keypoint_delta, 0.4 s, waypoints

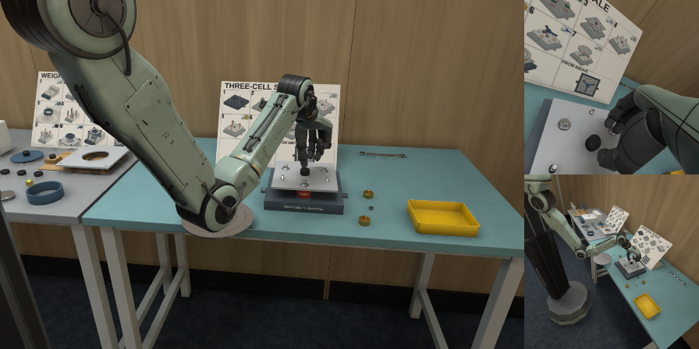R 139 432 1004, 3 100 4, 57 -5 82, 37, tips 19 28 149, 31 84 150, 8 84 150, -13 48 80. Base. Camera 1405, 0 44 90, 100 0 0

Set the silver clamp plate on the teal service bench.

R491520506502500503497501496t500500500i500501500m500500500r500499500 B500500500
